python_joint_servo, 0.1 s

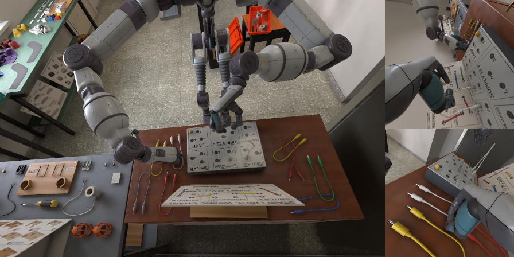R joints 103 51 -96 82 121 -58 -74, 743 -244 0, 1 0 -100, -1 100 0, 0, tips 24 49 134, 28 65 136, 9 56 78. L joints 77 41 -60 128 21 -65 -9, 705 29 179, 76 20 -62, -31 95 -8, 8, tips 24 -38 133, 26 -78 135, 9 -54 93. Torso joints 464. Base. Camera 1030 -27 799, -49 -12 -86, 3 99 -16
right.servo_j([1.799, 0.884, -1.678, 1.435, 2.116, -1.010, -1.283])
right.gripper.move(0.000)
right.move_thumb(0.024, 0.049, 0.134)
right.move_index(0.028, 0.065, 0.136)
right.move_middle(0.009, 0.056, 0.078)
left.servo_j([1.338, 0.711, -1.051, 2.228, 0.366, -1.141, -0.164])
left.gripper.move(0.008)
left.move_thumb(0.024, -0.038, 0.133)
left.move_index(0.026, -0.078, 0.135)
left.move_middle(0.009, -0.054, 0.093)
torso.move(0.464)
base.move(0.000, 0.000, 0.000)

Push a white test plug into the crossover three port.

right.move_thumb(0.027, 0.066, 0.124)
right.move_index(0.032, 0.049, 0.126)
left.servo_j([1.379, 0.699, -1.100, 2.222, 0.344, -1.131, -0.178])
left.move_thumb(0.024, -0.039, 0.133)
left.move_middle(0.009, -0.055, 0.093)
torso.move(0.463)
